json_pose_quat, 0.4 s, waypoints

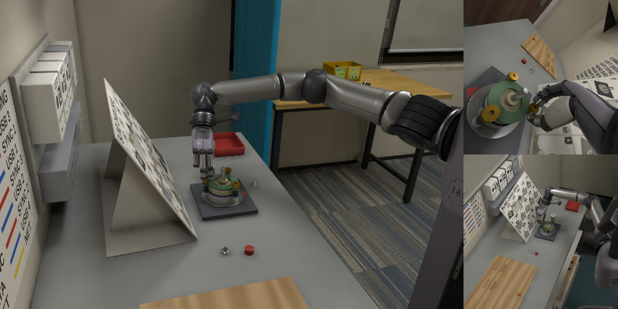R 439 -466 82, 5 10 -99, 55 83 11, 21, tips 12 22 104, 21 56 105, 6 57 106, -9 36 47. Base. Camera 872 263 546, -51 -74 -43, -83 56 4
{"arm": {"position": [0.439, -0.466, 0.082], "rotation": [0.012, 0.290, 0.955, 0.055], "gripper": 0.021, "thumb": [0.012, 0.022, 0.104], "index": [0.021, 0.056, 0.105], "middle": [0.006, 0.057, 0.106], "ring": [-0.009, 0.036, 0.047]}, "base": [0.000, 0.000, 0.000]}

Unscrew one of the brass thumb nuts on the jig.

{"arm": {"position": [0.441, -0.463, 0.085], "rotation": [0.043, 0.677, 0.733, 0.044], "gripper": 0.027, "thumb": [0.012, 0.020, 0.104], "index": [0.020, 0.060, 0.106], "middle": [0.006, 0.060, 0.105], "ring": [-0.008, 0.033, 0.055]}}
